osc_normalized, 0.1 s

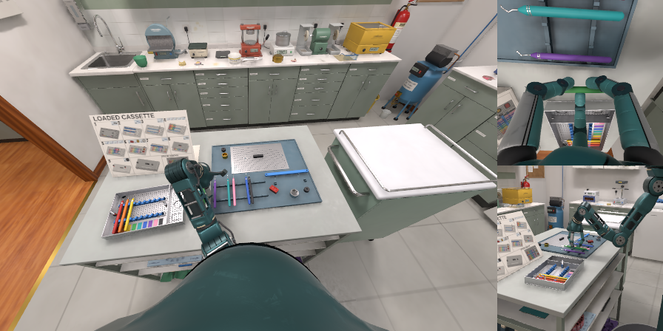R 456 202 74, -1 5 -100, -95 30 2, 20, tips 0 -20 153, 17 10 152, -14 8 153. Base. Camera 106 3 693, 63 2 -78, 3 -100 0

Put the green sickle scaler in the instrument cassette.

[-0.044, 0.173, 0.004, 0.000, 0.000, 0.000, 0.74, 0.000, 0.000, 0.000, 0.000, 0.000, 0.000, 0.000, 0.000, 0.000, 0.000, 0.000, 0.000]
